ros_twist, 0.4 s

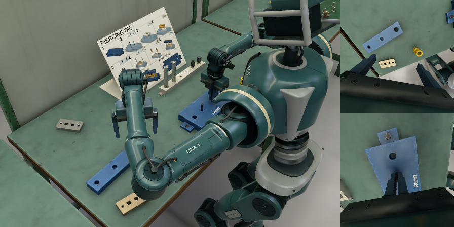R 338 -101 875, 0 -1 -100, -100 2 0, 7. L 331 361 1033, 0 1 -100, -64 -77 0, 110. Base. Camera -256 884 1834, 47 -56 -68, -76 -65 0

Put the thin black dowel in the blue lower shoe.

right_twist: {linear: {x: 0.000, y: -0.001, z: -0.002}, angular: {x: 0.00, y: 0.00, z: 0.00}}
right_gripper: {position: 0.030}
left_twist: {linear: {x: 0.000, y: 0.000, z: 0.000}, angular: {x: 0.00, y: 0.00, z: 0.00}}
left_gripper: {position: 0.110}
cmd_vel: {linear: {x: 0.000, y: 0.000}, angular: {z: 0.000}}
